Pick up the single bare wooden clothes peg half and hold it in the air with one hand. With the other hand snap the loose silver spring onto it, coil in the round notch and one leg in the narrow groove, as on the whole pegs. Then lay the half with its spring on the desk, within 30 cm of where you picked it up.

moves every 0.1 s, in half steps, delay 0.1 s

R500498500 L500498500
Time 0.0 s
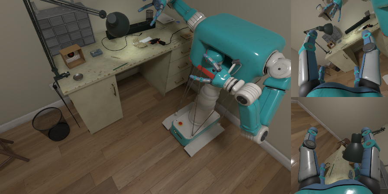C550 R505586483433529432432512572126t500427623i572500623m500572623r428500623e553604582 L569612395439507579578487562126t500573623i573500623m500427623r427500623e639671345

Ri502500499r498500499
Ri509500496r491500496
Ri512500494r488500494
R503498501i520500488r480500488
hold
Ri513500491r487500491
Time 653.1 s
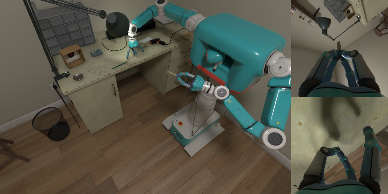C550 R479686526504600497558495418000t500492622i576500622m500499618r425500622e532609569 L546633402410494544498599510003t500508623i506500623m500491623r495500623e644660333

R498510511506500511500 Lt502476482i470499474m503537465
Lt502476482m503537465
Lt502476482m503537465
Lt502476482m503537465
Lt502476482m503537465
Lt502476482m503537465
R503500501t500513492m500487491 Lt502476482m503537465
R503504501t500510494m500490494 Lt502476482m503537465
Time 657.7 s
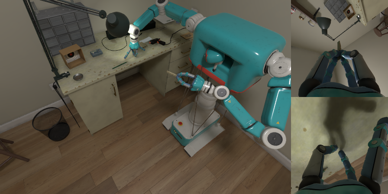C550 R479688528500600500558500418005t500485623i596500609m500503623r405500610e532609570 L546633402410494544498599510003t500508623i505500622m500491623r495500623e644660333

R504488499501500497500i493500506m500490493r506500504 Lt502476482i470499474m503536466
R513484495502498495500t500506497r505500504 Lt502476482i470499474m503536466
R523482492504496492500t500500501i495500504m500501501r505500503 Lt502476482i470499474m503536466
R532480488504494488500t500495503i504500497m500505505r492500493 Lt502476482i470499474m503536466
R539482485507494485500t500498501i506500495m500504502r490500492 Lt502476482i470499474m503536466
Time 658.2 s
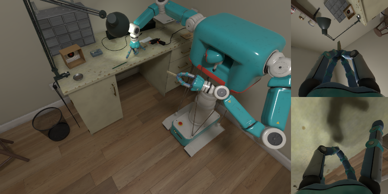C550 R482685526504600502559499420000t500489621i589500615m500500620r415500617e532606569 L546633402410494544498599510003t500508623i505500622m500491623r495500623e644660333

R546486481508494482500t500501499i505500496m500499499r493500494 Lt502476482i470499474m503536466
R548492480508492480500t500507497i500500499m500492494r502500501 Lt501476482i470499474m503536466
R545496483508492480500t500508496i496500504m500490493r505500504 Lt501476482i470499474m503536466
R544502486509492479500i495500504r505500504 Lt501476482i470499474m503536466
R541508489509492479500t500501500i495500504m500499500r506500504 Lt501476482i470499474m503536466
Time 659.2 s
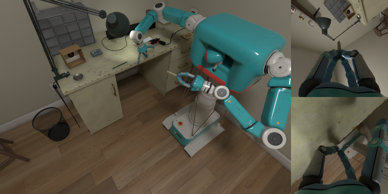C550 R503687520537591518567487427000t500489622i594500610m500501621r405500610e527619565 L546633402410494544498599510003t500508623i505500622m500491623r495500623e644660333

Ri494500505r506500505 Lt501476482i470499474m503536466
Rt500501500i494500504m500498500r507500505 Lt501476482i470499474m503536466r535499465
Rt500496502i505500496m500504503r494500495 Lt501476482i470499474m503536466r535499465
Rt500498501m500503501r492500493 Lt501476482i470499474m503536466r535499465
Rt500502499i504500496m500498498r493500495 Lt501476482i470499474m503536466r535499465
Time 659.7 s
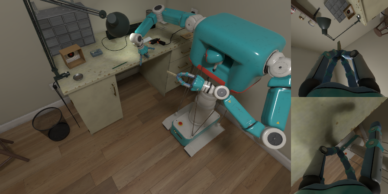C550 R505689520539590520568486428000t500489622i590500614m500502621r411500615e527620565 L546633402410494544498599510003t500508623i505500622m500491623r495500623e644660333

Rt500507496i499500500m500492494r501500500 Lt501476482i470499474m503536466r535499465
R501498502497502497500t500510494i495500504m500487491r505500504 Lt501476482i470499474m503536466r535499465
R501498502494506489500t500509495i495500504 Lt501476482i470499474m503536466r535499465
R502498499491508482500t500503499i495500504m500496498r505500504 Lt501476482i470499474m503536466r535499465
R501498497488510479500t500499500i494500504m500502501r506500504 Lt501476482i470499474m503536466r535499465
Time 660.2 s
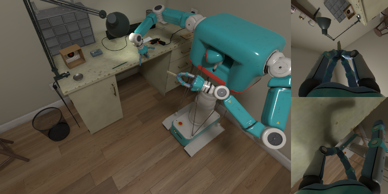C550 R505689520545588516565480427000t500491621i589500614m500500619r411500614e527622564 L546633402410494544498599510003t500508623i505500622m500491623r495500623e644660333

R500496500487510477500t500498500 Lt501476482i470499474m503536466r535499465
R502496499490510478500t500499500i498500501r502500501 Lt501476482i470499474m503536466r535499465
R502498499492508484500t500504498m500495497r501500500 Lt501476482i470499474m503536466r535499465
Rt500509495i498500501m500489492r502500501 Lt501476482i470499474m503536466r535499465
Rt500510495i496500502m500487492r505500503 Lt501476482i470499474m503536466r535499465
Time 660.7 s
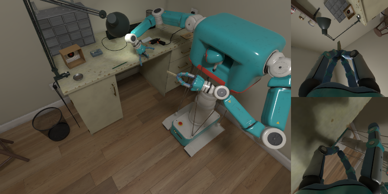C550 R505689520560580504554463425000t500490621i585500617m500501620r415500617e526625563 L546633402410494544498599510003t500508623i505500622m500491623r495500623e644660333

Rt500506497i494500503m500491495r506500503 Lt501476482i470499474m503536466r535499465
Rt500499501i494500503m500502501r506500503 Lt501476482i470499474m503536466r535499465
Rt500498501i497500502r502500501 Lt501476482i470499474m503536466r535499465
Ri502500499r497500499 Lt501476482i470499474m503536466r535499465
Rt500502499i506500497m500498499r494500497 Lt501476482i470499474m503536466r535499465
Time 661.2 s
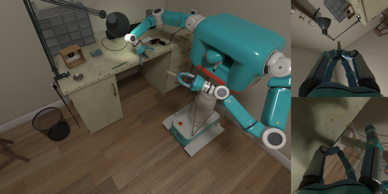C550 R505689520561579503554462425000t500490622i579500620m500501620r422500620e526625563 L546633402410494544498599510003t500508623i505500622m500491623r495500623e644660333

R501502502t500507496i504500498m500491494r496500498 Lt501476482i470499474m503536466r535499465
R499506503t500510494i500500499m500487491r501500500 Lt501476482i470499474m503536466r535499465
R501508502i496500502m500488492r503500502 Lt501476482i470499474m503536466r535499465
R500504500t500501499i494500503m500499499r506500503 Lt501476482i470499474m503536466r535499465
R500502500t500498501i497500502m500503502r504500502 Lt501476482i470499474m503536466r535499465
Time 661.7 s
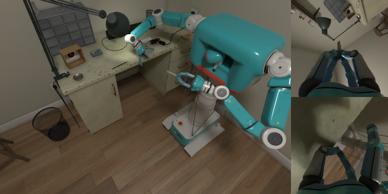C550 R505690520561580503554462425000t500491621i581500619m500500619r419500619e526626563 L546633402410494544498599510003t500508623i505500622m500491623r495500623e644660333

R500502500i501500499r499500499 Lt501476482i470499474m503536466r535499465
R503502501i505500497r495500497 Lt501476482i470499474m503536466r535499465
R503502501t500504497i506500497m500494496r494500497 Lt501476482i470499474m503536466r535499465
Rt500509495i502500499m500487491r498500499 Lt501476482i470499474m503536466r535499465
R500502500i498500502r503500501 Lt501476482i470499474m503536466r535499465
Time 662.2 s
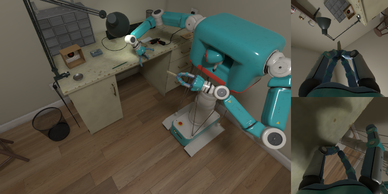C550 R505691520561580503554462425000t500491621i583500618m500501620r417500618e526627563 L546633402410494544498599510003t500508623i505500622m500491623r495500623e644660333

Rt500504498i494500503m500494496r506500503 Lt501476482i470499474m503536466r535499465
R501500502t500498501i494500503m500503501r506500503 Lt501476482i470499474m503536466r535499465
R501502502i499500500r500500501 Lt501476482i470499474m503536466r535499465
R500498500t500497501i504500498m500502501r496500498 Lt501476482i470499474m503536466r535499465
Rt500501499i507500497m500495497r494500496 Lt501476482i470499474m503536466r535499465
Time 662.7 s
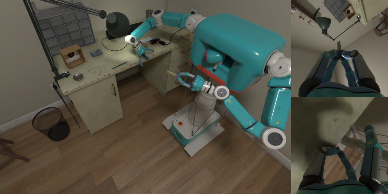C550 R505692520560580503554462425000t500492620i578500621m500503620r421500621e526627563 L546633402410494544498599510003t500508623i505500622m500491623r495500623e644660333

R501498502t500506497i503500498m500488493r497500498 Lt501476482i470499474m503536467r535499465
Rt500507496i498500501m500487491r501500501 Lt501476482i470499474m503536467r535499465
Ri499500501m500489492r504500502 Lt501476482i470499474m503536467r535499465
Ri496500502m500490493r506500503 Lt501476482i470499474m503536466r535499465
Rt500503498i495500502m500494496 Lt501476482i470499474m503536466r535499465
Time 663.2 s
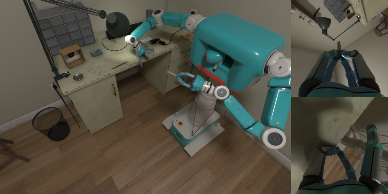C550 R505692520560580503554462425000t500492620i582500619m500500619r420500620e526627563 L546633402410494544498599510003t500508623i505500622m500491623r495500623e644660333

Rt500496502i498500501m500503502r506500503 Lt501476482i470499474m503536466r535499465
Rt500496501i500500499r499500500 Lt501476483i470499474m503536467r535499465
Ri504500498m500503501r495500497 Lt501476483i470499474m503536467r535499465
Rt500501499i505500497m500495497r492500496 Lt501476482i470499474m503536467r535499465
Rt500506497i503500499m500488492r496500498 Lt501476482i470499474m503536467r535499465
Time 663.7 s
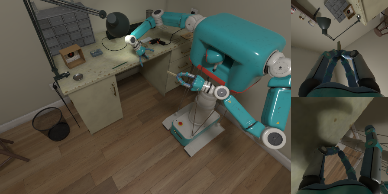C550 R505692520561580503554462425000t500491620i580500620m500503621r422500620e526627563 L546633402410494544498599510003t500508623i505500622m500491623r495500623e644660333

Rt500507497i498500501m500487492r501500500 Lt501476482i470499474m503536467r535499465
Rt500506497m500489493r504500502 Lt501476482i470499474m503536467r535499465
Rt500504498i496500502m500493495r506500503 Lt501476482i470499474m503536467r535499465
Rt500497501i495500503m500503501r506500503 Lt501476482i470499474m503536467r535499465
Rt500496501i499500500r500500501 Lt501476482i470499474m503536467r535499465
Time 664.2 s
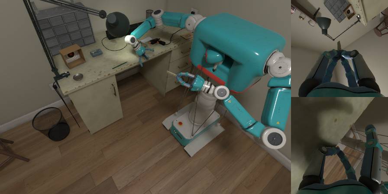C550 R505692520561580503554462424000t500492620i579500620m500501619r423500621e526627563 L546633402410494544498599510003t500508623i505500622m500491623r495500623e644660333

R499496503i503500498m500503501r495500498 Lt501476482i470499474m503536467r535499465
R498496505t500499501i507500496m500499499r492500495 Lt501476482i470499474m503536467r535499465
R496496506t500504498i506500497m500491494r495500497 Lt501476482i470499474m503536467r535499465
R496496508t500507497i501500500m500487492r499500499 Lt501476482i470499474m503536467r535499465
R498494507i496500502r503500502 Lt501476482i470499474m503536467r535499465
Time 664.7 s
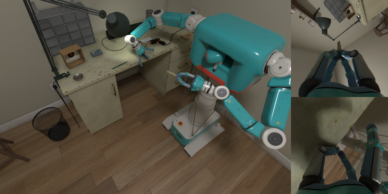C550 R505691521561579503554462425000t500492619i583500618m500502619r418500618e526627563 L546633402410494544498599510003t500508623i505500622m500491623r495500623e644660333

R498494505t500502499i494500503m500493496r506500503 Lt501476482i470499474m503536467r535499465
R497496503t500496502m500502501r506500503 Lt501476482i470499474m503536467r535499465
R499496503t500499500i499500500m500498499r501500500 Lt501476482i470499474m503536467r535499465
Rt500505497m500492495 Lt501476482i470499474m503536467r535499465
Rt500507496i499500500m500490493r499500500 Lt501476482i470499474m503536467r535499465
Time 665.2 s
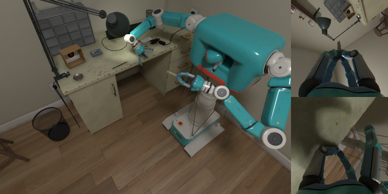C550 R504691522561580503554462424000t500491620i578500621m500500619r423500621e526626563 L546633402410494544498599510003t500508623i505500622m500491623r495500623e644660333

Rt500507497m500491494r501500501 Lt501476482i470499474m503536467r535499465
Ri498500501r502500501 Lt501476482i470499474m503536467r535499465
Rt500507497 Lt501476482i470499474m503536467r535499465
Rm500491494 Lt501476482i470499474m503536467r535499465
R502496499t500507496i499500501r501500500 Lt501476482i470499474m503536467r535499465
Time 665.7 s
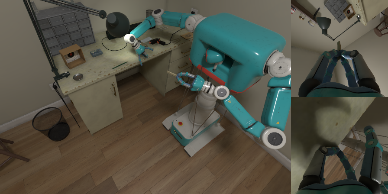C550 R504691522561580503554462425000t500492620i576500621m500498618r424500622e526626563 L546633402410494544498599510003t500508623i505500622m500491623r495500623e644660333

R503494497 Lt501476482i470499474m503536467r535499465
R504496494 Lt501476482i470499474m503536467r535499465
R506500493 Lt501476482i470499474m503536467r535499465
R506504493 Lt501476482i470499474m503536467r535499465
R505506496 Lt501476482i470499474m503536467r535499465
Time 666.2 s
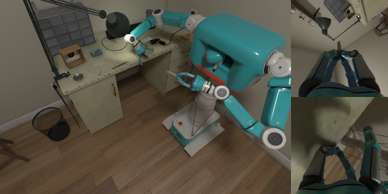C550 R505690521560580503554462425000t500492621i576500622m500498618r425500622e526626563 L546633402410494544498599510003t500508623i505500622m500491623r495500623e644660333

R503504497 Lt501476482i470499474m503536467r535499465
Rt500508496 Lt501476482i470499474m503536467r535499465
Lt501476482i470499474m503536467r535499465
Lt501476482i470499474m503536467r535499465
Rm500491494 Lt501476482i470499474m503536467r535499465
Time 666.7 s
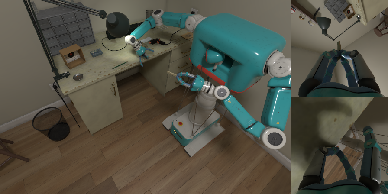C550 R505692520561580503554462425000t500491621i576500622m500498618r425500622e526627563 L546633402410494544498599510003t500508623i505500622m500491623r495500623e644660333

Lt501476482i470499474m503536467r535499465
R501498502 Lt501476482i470499474m503536467r535499465
R501500502 Lt501476482i470499474m503536467r535499465
Rm500490494 Lt501476482i470499474m503536467r535499465
R500498500 Lt501476482i470499474m503536468r535499465
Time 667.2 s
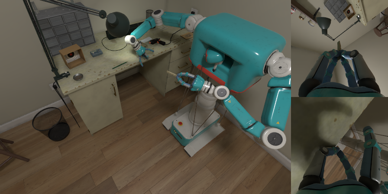C550 R505692520561580503554462425000t500492622i576500622m500499618r425500622e526627563 L546633402410494544498599510003t500508623i505500622m500491623r495500623e644660333

Rt500498501i521500487m500506503r479500487 Lt501476482i470499474m503536468r535499465
Rt500503499i518500489m500499500r482500489 Lt501476481i470499474m503536467r535499464
Rt500508496i510500494m500493495r490500494 Lt501476482i470499474m503536467r535499465
Rt500509494i497500502m500489492r503500502 Lt501476482i470499474m503536467r535499465
R503498501t500509495m500489492 Lt501476482i470499474m503536467r535499465
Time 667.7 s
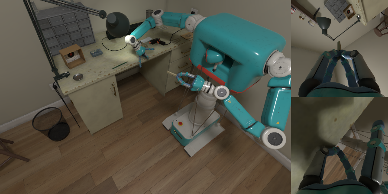C550 R505692520561580503554462424000t500493621i591500613m500499619r409500613e526628563 L546633402410494544498599510003t500508622i505500622m500491623r495500623e644660333

Ri494500504r506500504 Lt501476482i470499474m503536467r535499465
R500498504i494500504r506500504 Lt501476482i470499474m503536467r535499465
R498498507500498500500t500497502i510500492m500504504r490500492 Lt501476482i470499474m503536467r535499465
R496498508t500502499i511500492m500500501r490500492 Lt501476482i470499474m503536467r535499465
R496498508t500505497i506500496m500494496r494500496 Lt501476482i470499474m503536467r535499465
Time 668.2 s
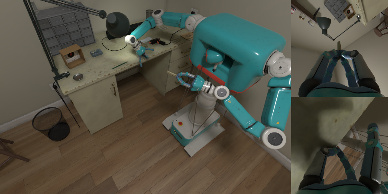C550 R505692520561579504554462425000t500493621i587500615m500501621r412500615e526627563 L546633402410494544498599510003t500508623i505500622m500491623r495500623e644660333

R496498508t500499501i505500495m500500499r495500496 Lt501476482i470499474m503536467r535499464
R496496508t500503499i500500499m500493496r499500500 Lt501476482i470499474m503536467r535499464
Rt500507496i497500502m500486491r505500504 Lt501476482i470499474m503536467r535499465
Rt500508495i495500504m500483489r505500504 Lt501476482i470499474m503536467r535499465
R499498503502500499500i495500504r505500504 Lt501476482i470499474m503536467r535499465
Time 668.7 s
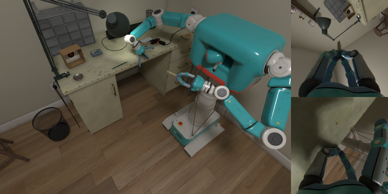C550 R504691521561579504554462425000t500495621i593500611m500504622r406500611e526627563 L546633402410494544498599510003t500508623i505500622m500491623r495500623e644660333

R499498503i494500504r505500504 Lt501476482i470499474m503536467r535499465
Rt500503498i494500504m500490494r506500504 Lt501476482i470499474m503536467r535499465
R500498500t500498500i494500504m500497498 Lt501476482i470499474m503536467r535499465
Rt500497500r501500500 Lt501476482i470499474m503536467r535499465
Rm500497498r500500499 Lt501476482i470499474m503536467r535499465
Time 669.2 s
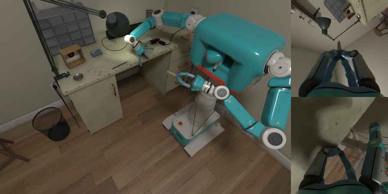C550 R505691521561579504554462425000t500495621i585500617m500504622r415500617e526627563 L546633402410494544498599510003t500508623i505500622m500491623r495500623e644660333

Ri501500500r500500499 Lt501476482i470499474m503536467r535499465
R499498503t500498501i502500499r499500500 Lt501476482i470499474m503536467r535499464
Rt500502499i503500498m500492495r499500499 Lt501476482i470499474m503536467r535499464
Rt500506496i500500499m500486490r501500501 Lt501476482i470499474m503536467r535499465
R497498503t500507496i497500501m500485490r503500502 Lt501476482i470499474m503536467r535499465
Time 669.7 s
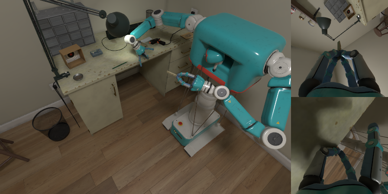C550 R505691521561579504554462425000t500494620i584500617m500504622r414500617e526627563 L546633402410494544498599510003t500508623i505500622m500491623r495500623e644660333

R496498506498498501500t500503498i494500503m500490494r506500503 Lt501476482i470499474m503536467r535499465
R496498506497496499500t500497502i494500503m500499500r506500503 Lt501476482i470499474m503536467r535499464
R498498505497496499500t500496501i497500502r503500501 Lt501476482i470499474m503536467r535499464
R497498503497496499500i502500499m500499499r498500499 Lt501476482i470499474m503536467r535499464
R498498505499496498500t500499500i506500497m500495497r495500497e497496497 Lt501476482i470499474m503536467r535499465
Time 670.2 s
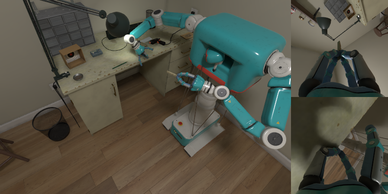C550 R504691522561579505556461427000t500493620i579500620m500504622r421500620e526627562 L546633402410494544498599510003t500508623i505500622m500491623r495500623e644660333

R500498504t500504497i504500498m500489492r496500498e495488498 Lt501476482i470499474m503536467r535499465
R497498503497498499500t500507496i499500501m500486490r501500501e495488498 Lt501476482i470499474m503536467r535499464
R499498503i495500503r504500503 Lt501476482i470499474m503536467r535499464
R501496502500500500500t500499501i494500503m500497499r506500503 Lt501476482i470499474m503536467r535499464
Rt500497502i496500502m500501501r503500502 Lt501476482i470499474m503536467r535499465
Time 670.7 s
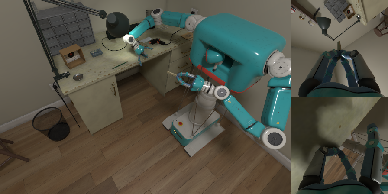C550 R503691523562578505557459429000t500493619i581500620m500502620r419500619e525625562 L546633402410494544498599510003t500508623i505500622m500491623r495500623e644660333

Rt500497501i501500499r499500499 Lt501476482i470499474m503536467r535499465
Rt500500499i506500497m500497498r495500497 Lt501476482i470499474m503536467r535499464
Rt500505497i505500498m500490493r496500498 Lt501476482i470499474m503536467r535499464
Rt500507496i501500500m500487490r501500500 Lt501476482i470499474m503536467r535499464
Rt500507496i497500502r504500502 Lt501476482i470499474m503536467r535499465
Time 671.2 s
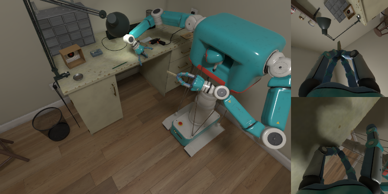C550 R503691523562578505557459428000t500492620i583500618m500502620r417500618e525625562 L546633402410494544498599510003t500508623i505500622m500491623r495500623e644660333

R500498500i498500501m500489492r504500502 Lt501476482i470499474m503536467r535499465
Rt500502499i496500502m500495497r506500503 Lt501476482i470499474m503536467r535499464
Rt500497501i498500501m500503501 Lt501476482i470499474m503536467r535499464
Ri500500499r499500500 Lt501476482i470499474m503536467r535499464
Rt500497501i503500498m500502501r494500497 Lt501476482i470499474m503536467r535499464
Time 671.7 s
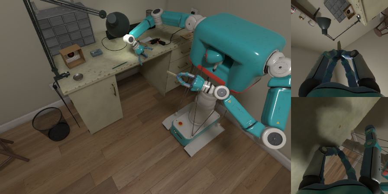C550 R503691523562578505557459428000t500491620i579500621m500504621r424500622e525625562 L546633402410494544498599510003t500508623i505500622m500491623r495500623e644660333

Rt500502499i505500497m500494496r492500496 Lt501476482i470499474m503536467r535499464
Rt500507496i502500499m500487491r497500498 Lt501476482i470499474m503536467r535499464
Rt500508496i498500501m500487491r501500500 Lt501476482i470499474m503536467r535499464
Ri495500502m500489493r503500501 Lt501476482i470499474m503536467r535499464
Rt500501500i494500503m500497499r506500503 Lt501476482i470499474m503536467r535499465
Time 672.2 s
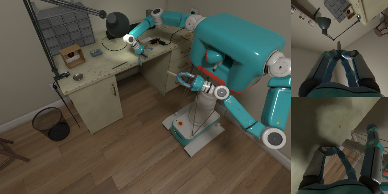C550 R503691523562578505557459428000t500493619i580500619m500501619r420500620e525625562 L546633402410494544498599510003t500508623i505500622m500491623r495500623e644660333

Rt500497502m500503502r504500502 Lt501476482i470499474m503536467r535499465
Ri502500499r499500500 Lt501476482i470499474m503536467r535499464
Rt500498501i506500497m500501500r494500497 Lt501476482i470499474m503536467r535499464
Rt500503498m500492495 Lt501476482i470499474m503536467r535499464
Rt500507496i502500499m500487491r498500499 Lt501476482i470499474m503536467r535499464
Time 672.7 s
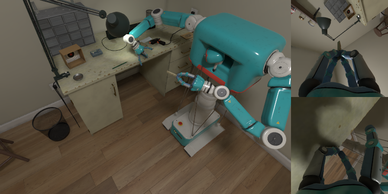C550 R503691523562578505557459428000t500492620i581500619m500503620r419500619e525625562 L546633402410494544498599510003t500508623i505500622m500491623r495500623e644660333

Rt500507496i497500501r503500501 Lt501476482i470499474m503536467r535499464
Ri495500502r504500502 Lt501476482i470498474m503536467r535499464
Rt500499500i494500503m500499500r506500503 Lt501476482i470498474m503536467r535499464
Rt500497501i498500501m500503502r503500501 Lt501476482i470498474m503536467r535499464
Rt500497501i503500499r498500499 Lt501476482i470498474m503536467r535499464
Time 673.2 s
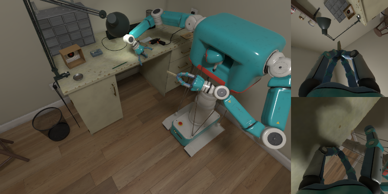C550 R503691523562578505557459428000t500492620i577500621m500503620r423500621e525625562 L546633402410494544498599510003t500508623i505500622m500491623r495500623e644660333

Rt500499500i507500497m500499499r494500497 Lt501476482i470498474m503536467r535499464
Rt500504498i506500497m500491494r494500497 Lt501476482i470498474m503536467r535499465
Rt500508496i501500500m500487491r499500500 Lt501476482i470498474m503536467r535499465
Ri497500501r503500502 Lt501476482i470498474m503536467r535499464
Rt500507496i496500502m500490493r505500502 Lt501476482i470498474m503536467r535499464
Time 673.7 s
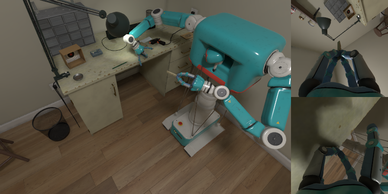C550 R503691523562578505557459428000t500492619i582500619m500501619r418500619e525625562 L546633402410494544498599510003t500508623i505500622m500491623r495500623e644660333

Rt500499500i494500503m500499500r506500503 Lt501476482i470498474m503536467r535499464
Rt500497502i497500501m500503502r502500501 Lt501476482i470498474m503536467r535499464
Ri502500499r497500498 Lt501476482i470498474m503536467r535499464
Rt500499500i506500497m500498499r493500496 Lt501476483i470498474m502536467r535499465
Rt500505497i506500497m500491494r495500497 Lt501476483i470498474m502536467r535499465
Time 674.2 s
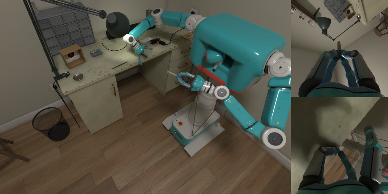C550 R503691523562578505557459428000t500491620i578500621m500504621r422500621e525625562 L546633402410494544498599510003t500508623i505500622m500491623r495500623e644660333

Rt500507496i501500500m500487491r499500500 Lt501476482i470498474m502536467r535499464
Rt500507496i497500502m500489492r504500502 Lt501476482i470498474m502536467r535499465
Rt500503498i494500503m500495496r506500503 Lt501476482i470498474m502536467r535499465
Rt500497502i496500502m500503502r506500503 Lt501476482i470498474m502536467r535499465
Ri500500499r499500500 Lt501476482i470498474m502536467r535499465
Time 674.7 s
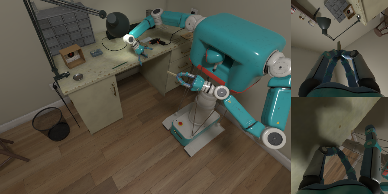C550 R503691523562578505557459428000t500492620i578500621m500502619r423500621e525625562 L546633402410494544498599510003t500508623i505500622m500491623r495500623e644660333

R502496499499498498500t500497501i505500497m500502501r495500498 Lt501476482i470498474m502536467r535499465
R505492496497494497500t500502498i506500497m500494496r494500497 Lt501476482i470498474m502536467r535499465
R506494493496490495500t500506496i502500499m500489492r499500499 Lt501476482i470498474m502536467r535499465
R504496494497488492500t500507497i497500501m500489494e492502490 Lt501476482i470498474m502536467r535499465
R503500497497488492500i496500502m500491495r503500501 Lt501476482i470498474m502536467r535499465
